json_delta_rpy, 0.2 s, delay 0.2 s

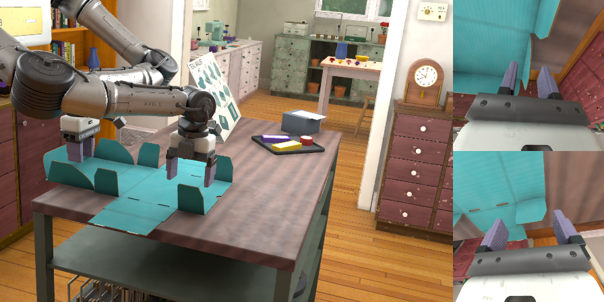R 590 -40 954, 0 0 -100, 100 -2 0, 82. L 293 -32 954, 0 0 -100, 0 -100 0, 38. Base. Camera 966 -1057 1371, -26 91 -31, 95 30 8

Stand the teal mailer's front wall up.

{"left": {"position": {"x": -0.2, "y": -0.1, "z": -0.5}}}
